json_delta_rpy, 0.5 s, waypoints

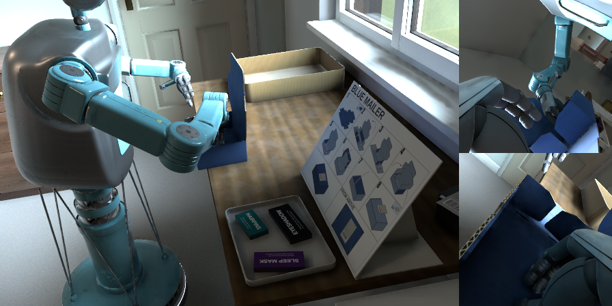R 429 19 767, 0 0 -100, 11 99 0, 20, tips 16 28 124, 21 63 125, 4 63 125. L 346 311 823, 26 -72 -64, -5 65 -76, 56, tips 15 -11 124, 21 -82 126, 4 -83 125. Base. Camera 415 -1221 1457, 3 86 -50, 99 -10 -10

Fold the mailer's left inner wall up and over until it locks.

{"right": {"position": {"x": -0.8, "y": -2.1, "z": -14.0}, "grip": 0.05, "thumb": {"thumb_x": -1.0, "thumb_y": 5.1, "thumb_z": -0.9}, "index": {"index_x": 0.9, "index_y": 0.1, "index_z": 0.0}, "middle": {"middle_x": 0.0, "middle_y": 0.1, "middle_z": -0.3}}, "left": {"position": {"x": 1.8, "y": 1.0, "z": -7.8}, "rotation": {"roll": -0.9, "pitch": 0.3, "yaw": -0.3}, "thumb": {"thumb_x": -0.2, "thumb_y": 0.1, "thumb_z": 0.0}, "index": {"index_x": 0.0, "index_y": -0.1, "index_z": 0.0}, "middle": {"middle_x": 0.0, "middle_y": -0.1, "middle_z": 0.0}}, "base": {"forward": 0.1, "left": 0.0, "turn_left": 0.0}}
